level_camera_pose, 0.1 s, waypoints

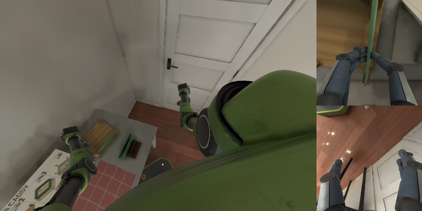R 244 887 540, 0 100 0, -50 0 87, 126, tips 0 -75 146, 12 74 147, -12 74 147. L -606 918 190, 6 99 9, -52 11 -85, 0, tips 0 8 144, 12 -8 147, -12 -9 147. Base. Camera 1799, 0 84 54, 100 0 0
R561722385500600500450500587126t500500500i500500500m500500500 L349730298506599509448511415000t500500500i500500500m500500500 B500500500

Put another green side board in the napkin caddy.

L348735298506599508449510415000t500481490i500520489m500522488
